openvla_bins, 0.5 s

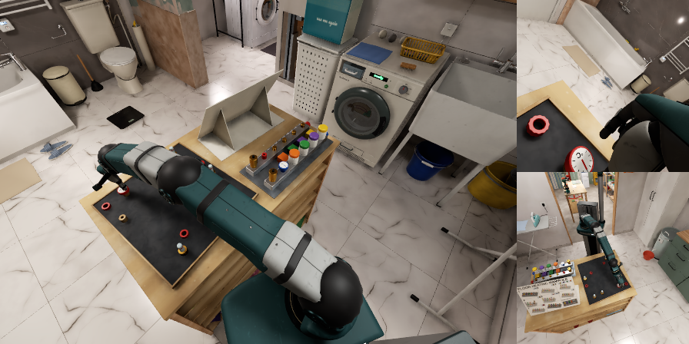R -529 43 875, 0 62 79, -84 -43 34, 34, tips 15 13 124, 15 81 125, 7 44 74. Base. Head -18 52. Camera 797, 0 -62 -79

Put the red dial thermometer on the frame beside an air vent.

128 132 134 128 128 128 92 128 128 128 128 128 128 128 128 128 128 128 128 128 128
